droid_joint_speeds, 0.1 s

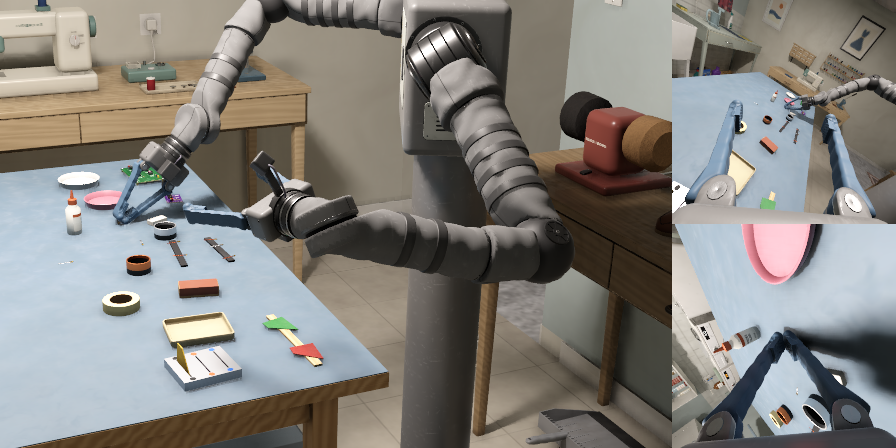R joints 95 23 -137 90 23 -24 -163, 674 -70 16, 59 39 -70, -59 -38 -71, 0. L joints -36 43 50 112 -67 78 -74, 380 437 253, 67 -74 -7, -69 -65 32, 124. Camera 171 1908 765, 3 -93 -36, -100 -3 2

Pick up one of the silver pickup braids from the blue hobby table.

[0.00, 0.08, 0.00, 0.07, -0.05, -0.01, 0.00, 1.00, 0.00, 0.00, 0.00, 0.00, 0.00, 0.00, 0.00, 0.00]
